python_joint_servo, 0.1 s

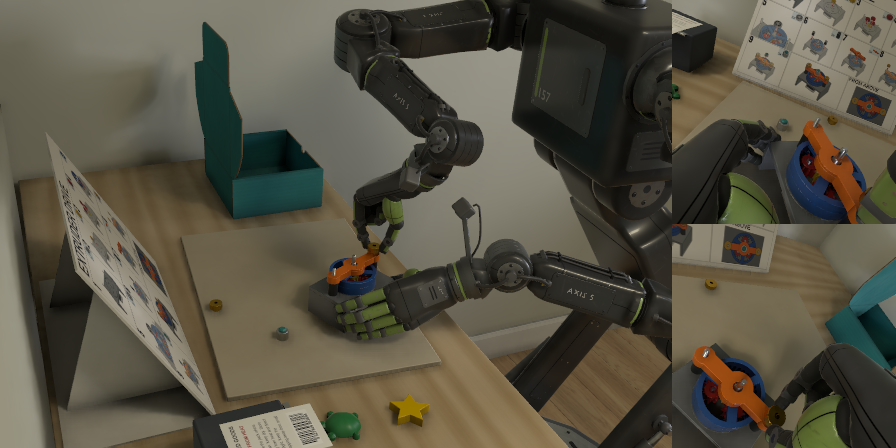R joints 86 3 -104 104 64 -110 151, 397 -2 913, 1 0 -100, 65 -76 1, 6, tips 14 31 124, 16 60 126, 7 45 63, -10 43 56, -22 42 51. L joints -13 12 -23 120 -4 -38 79, 423 50 849, 40 -74 -53, -88 -48 0, 96, tips 16 17 121, 22 -111 121, 5 -110 125, -12 -104 123, -28 -104 103. Torso joints 445. Base. Camera 826 995 1529, -30 -83 -48, -95 32 5
right.servo_j([1.503, 0.048, -1.823, 1.811, 1.125, -1.914, 2.632])
right.gripper.move(0.006)
right.move_thumb(0.014, 0.031, 0.124)
right.move_index(0.016, 0.060, 0.126)
right.move_middle(0.007, 0.045, 0.063)
right.move_ring(-0.010, 0.043, 0.056)
right.move_little(-0.022, 0.042, 0.051)
left.servo_j([-0.230, 0.208, -0.396, 2.088, -0.066, -0.669, 1.380])
left.gripper.move(0.096)
left.move_thumb(0.016, 0.017, 0.121)
left.move_index(0.022, -0.111, 0.121)
left.move_middle(0.005, -0.110, 0.125)
left.move_ring(-0.012, -0.104, 0.123)
left.move_little(-0.028, -0.104, 0.103)
torso.move(0.445)
base.move(0.000, 0.000, 0.000)

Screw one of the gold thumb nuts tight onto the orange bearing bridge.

right.servo_j([1.500, 0.039, -1.817, 1.793, 1.142, -1.922, 2.640])
right.gripper.move(0.000)
right.move_thumb(0.019, 0.043, 0.121)
right.move_index(0.018, 0.048, 0.122)
right.move_middle(0.007, 0.045, 0.064)
right.move_little(-0.021, 0.041, 0.051)
left.servo_j([-0.231, 0.203, -0.394, 2.086, -0.067, -0.672, 1.383])
left.move_thumb(0.015, 0.004, 0.124)
left.move_index(0.019, -0.097, 0.125)
left.move_middle(0.004, -0.100, 0.126)
left.move_ring(-0.012, -0.102, 0.124)
